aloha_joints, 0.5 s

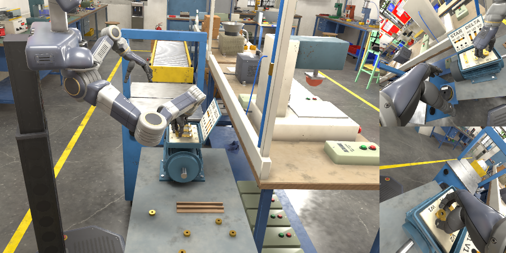R joints 45 70 -82 81 101 -76 -63, 478 -129 993, -1 -1 -100, -8 100 -1, 30, tips 15 24 124, 23 69 125, 6 69 125, -10 40 64, -21 40 57. L joints -89 81 51 130 -85 -96 -36, 351 87 1182, 0 0 -100, -100 0 0, 96, tips 15 12 123, 21 -106 124, 4 -106 125, -13 -107 122, -28 -104 102. Torso joints 660. Base. Camera 10 -1350 1631, 36 83 -42, 93 -37 5
[-1.546, 1.419, 0.888, 2.269, -1.486, -1.681, -0.620, 1.00, 0.015, 0.012, 0.123, 0.021, -0.106, 0.124, 0.004, -0.106, 0.125, -0.013, -0.107, 0.122, -0.028, -0.104, 0.102, 0.779, 1.218, -1.440, 1.419, 1.757, -1.332, -1.092, 0.31, 0.015, 0.024, 0.124, 0.023, 0.069, 0.125, 0.006, 0.069, 0.125, -0.010, 0.040, 0.064, -0.021, 0.040, 0.057, 0.660, 0.000, 0.000, 0.000]

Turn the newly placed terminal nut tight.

[-1.549, 1.419, 0.884, 2.270, -1.490, -1.682, -0.618, 1.00, 0.015, 0.012, 0.123, 0.021, -0.106, 0.124, 0.004, -0.106, 0.125, -0.013, -0.107, 0.122, -0.028, -0.104, 0.102, 0.373, 1.342, -1.459, 0.953, 1.861, -1.880, -2.101, 0.22, 0.015, 0.028, 0.124, 0.023, 0.065, 0.125, 0.007, 0.065, 0.125, -0.010, 0.040, 0.066, -0.021, 0.039, 0.059, 0.660, 0.000, 0.000, 0.000]
